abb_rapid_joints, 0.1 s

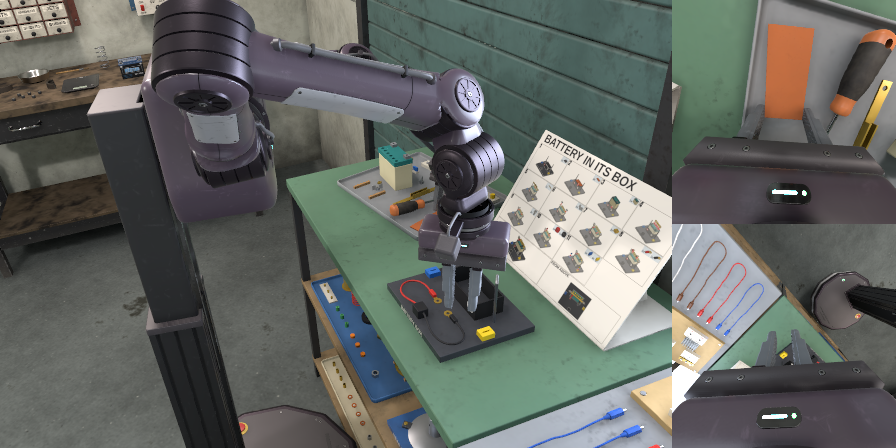R joints 5 131 -14 121 -61 31 62, 355 -431 293, 0 1 -100, -87 50 1, 21. L joints 80 14 -125 34 -66 33 145, 583 234 18, -18 -10 -98, -48 88 0, 55. Torso joints 841. Base. Camera 109 -1017 814, 12 84 -52, 98 -19 -8
T_ROB_R: MoveAbsJ [5.3,131.2,-14.0,120.8,-60.9,31.3,61.8], vmax, fine, tool0;
T_ROB_R: g_MoveTo 20.7;
T_ROB_L: MoveAbsJ [80.2,13.9,-124.7,34.3,-66.1,33.3,145.0], vmax, fine, tool0;
T_ROB_L: g_MoveTo 54.6;
Set_torso [840.7];
Set_base [0.0,0.0,0.0];

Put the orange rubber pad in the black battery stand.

T_ROB_L: MoveAbsJ [81.1,14.9,-123.9,36.0,-66.8,32.5,145.1], vmax, fine, tool0;
T_ROB_L: g_MoveTo 44.8;
Set_base [-0.1,0.1,0.0];
